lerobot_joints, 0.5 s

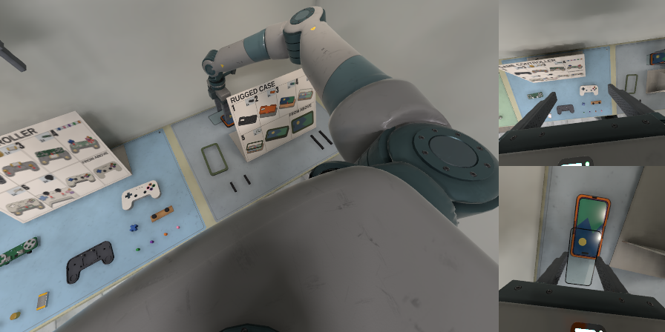R joints 85 29 -113 71 -86 64 -52, 712 -246 55, 0 0 -100, -100 -6 0, 69. L joints 101 34 -72 72 91 -115 40, 697 283 469, 0 0 -100, 0 -100 0, 128. Torso joints 796. Base. Head -32 63. Camera 111 -33 699, 38 -24 -89, -52 -85 0
{"right_j1.pos": 84.7, "right_j2.pos": 29.3, "right_j3.pos": -113.0, "right_j4.pos": 70.8, "right_j5.pos": -86.1, "right_j6.pos": 64.0, "right_j7.pos": -52.1, "right_grip.pos": 54, "left_j1.pos": 100.5, "left_j2.pos": 34.0, "left_j3.pos": -72.2, "left_j4.pos": 72.1, "left_j5.pos": 91.3, "left_j6.pos": -115.0, "left_j7.pos": 39.8, "left_grip.pos": 100, "t1.pos": 796.1, "forward.pos": 0.0, "left.pos": 0.0, "turn_left.pos": 0.0, "pan.pos": -31.5, "tilt.pos": 63.1}

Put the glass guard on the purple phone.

{"right_j1.pos": 83.7, "right_j2.pos": 34.0, "right_j3.pos": -114.2, "right_j4.pos": 69.0, "right_j5.pos": -85.0, "right_j6.pos": 62.3, "right_j7.pos": -58.5, "right_grip.pos": 51, "left_j1.pos": 100.5, "left_j2.pos": 34.0, "left_j3.pos": -72.3, "left_j4.pos": 72.1, "left_j5.pos": 91.2, "left_j6.pos": -114.9, "left_j7.pos": 39.7, "left_grip.pos": 100, "t1.pos": 796.9, "forward.pos": 0.0, "left.pos": 0.1, "turn_left.pos": 0.0, "pan.pos": -31.5, "tilt.pos": 63.0}
